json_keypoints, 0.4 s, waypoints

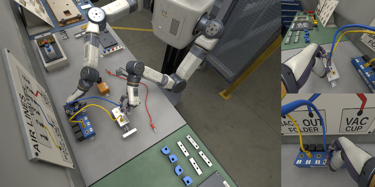R 801 -64 57, 37 51 -78, 83 -55 3, 3, tips 20 34 106, 19 58 108, 6 46 63, -10 43 56, -22 42 50. L 646 112 112, 62 -20 -76, -30 -95 0, 2, tips 18 -34 107, 19 -57 109, 7 -45 63, -10 -43 56, -22 -41 51. Base. Camera 854 380 842, -41 -31 -86, -65 76 4
{"right": {"points": [756.8, -125.1, 150.3, 791.5, -58.0, 56.3, 810.5, -70.6, 57.1], "thumb": [19.9, 33.8, 106.0], "index": [18.8, 57.6, 108.4], "middle": [6.4, 45.6, 62.5], "ring": [-10.0, 43.2, 56.1], "little": [-21.9, 41.5, 50.5]}, "left": {"points": [571.6, 136.1, 203.2, 642.3, 101.5, 111.9, 649.2, 122.9, 111.9], "thumb": [17.8, -33.6, 107.0], "index": [18.7, -57.3, 109.1], "middle": [6.5, -44.9, 62.6], "ring": [-9.8, -43.0, 56.2], "little": [-21.6, -41.5, 51.0]}, "base": [0.0, 0.0, 0.000]}

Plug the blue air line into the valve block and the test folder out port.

{"right": {"points": [758.7, -124.4, 137.1, 793.0, -58.5, 42.3, 809.6, -69.6, 42.8], "thumb": [20.9, 56.3, 91.3], "index": [23.5, 34.4, 90.9], "middle": [6.5, 45.2, 62.9], "ring": [-10.2, 42.6, 55.9], "little": [-21.4, 41.1, 50.8]}, "left": {"points": [575.3, 136.0, 201.4, 646.1, 102.5, 109.8, 652.2, 121.6, 109.8], "thumb": [20.5, -56.6, 92.1], "index": [23.7, -34.4, 90.2], "middle": [6.5, -44.9, 62.5], "ring": [-10.0, -43.3, 56.1], "little": [-21.1, -41.1, 51.3]}, "base": [0.0, 0.1, 0.000]}
